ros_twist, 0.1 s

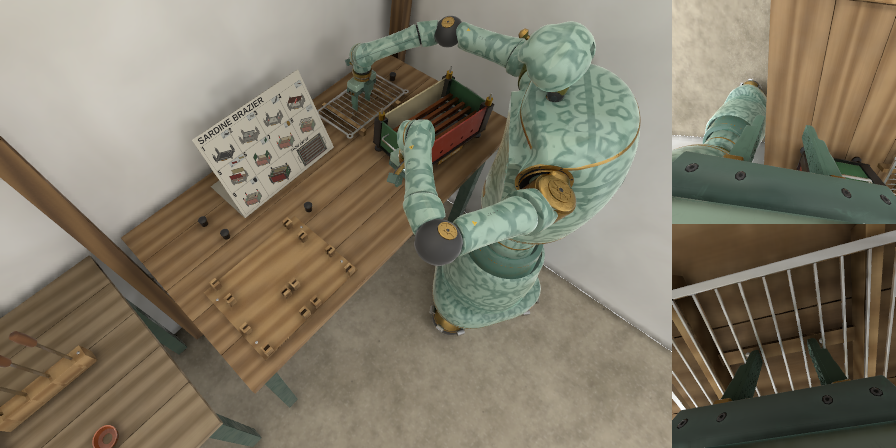R 637 -333 829, 0 0 -100, -49 -87 0, 60. L 401 167 996, 0 0 -100, 79 -61 0, 51. Base. Camera 395 858 1912, 16 -50 -85, -97 -25 -4

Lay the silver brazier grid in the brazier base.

right_twist: {linear: {x: -0.001, y: -0.004, z: 0.001}, angular: {x: 0.00, y: 0.00, z: 0.00}}
right_gripper: {position: 0.020}
left_twist: {linear: {x: 0.000, y: 0.000, z: 0.000}, angular: {x: 0.00, y: 0.00, z: 0.00}}
left_gripper: {position: 0.051}
cmd_vel: {linear: {x: 0.000, y: 0.000}, angular: {z: 0.00}}
